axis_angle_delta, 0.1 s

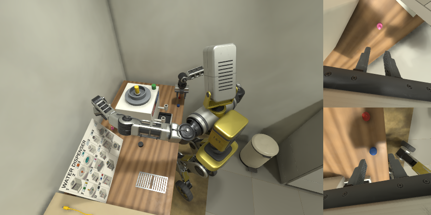R 420 -140 109, -1 -1 -100, -72 -70 1, 50. L 586 449 174, 21 -9 -97, 39 92 0, 31. Base. Camera -203 572 1066, 51 -41 -76, -64 -77 -1

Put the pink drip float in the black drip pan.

right position: 0.0 0.0 0.0; rotation: -0.47 -0.67 0.57 0.1
left position: 0.7 0.0 -5.6; rotation: -0.13 -0.43 0.89 8.4
base: 0.0 0.0 0.0
